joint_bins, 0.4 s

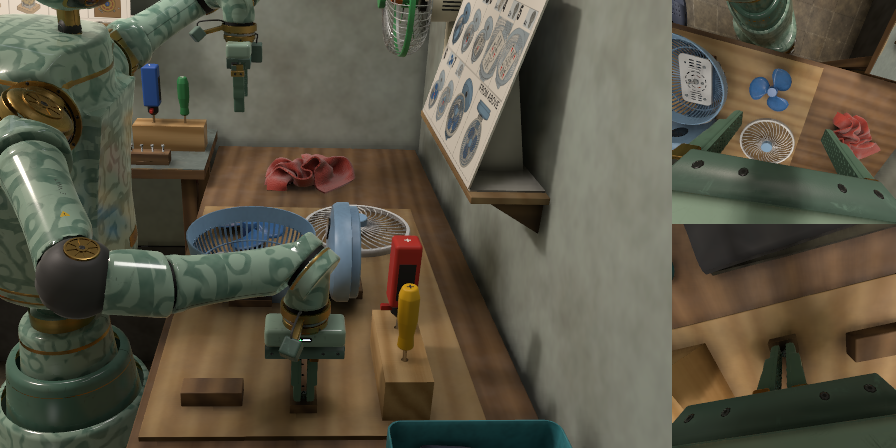R joints 64 65 -66 95 105 -99 -30, 475 -401 40, 0 0 -100, -100 1 0, 8. L joints 131 55 -95 129 -101 116 -144, 351 210 310, 0 0 -100, 0 100 0, 110. Torso joints 297. Base. Camera 449 -1219 700, 7 90 -43, 100 -6 4

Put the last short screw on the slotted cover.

139 133 129 142 142 111 144 12 128 128 128 128 128 128 128 255 128 128 128 128
